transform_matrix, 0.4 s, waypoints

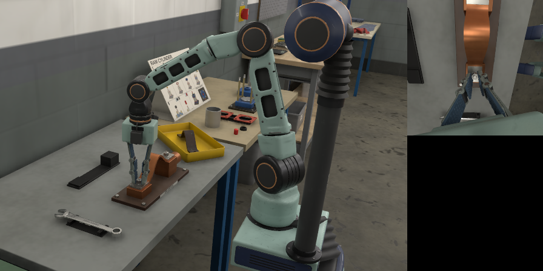R 446 30 72, 0 1 -100, -97 -24 0, 16. Base. Camera -135 1114 704, 31 -88 -37, -93 -36 7
matrix: 0.241 -0.971 -0.003 0.446 -0.971 -0.241 0.010 0.030 -0.010 0.000 -1.000 0.072; gripper: 0.016
base: 0.000 0.000 0.000

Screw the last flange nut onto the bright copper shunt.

matrix: 0.197 -0.980 -0.003 0.446 -0.980 -0.197 0.010 0.029 -0.010 0.001 -1.000 0.070; gripper: 0.031
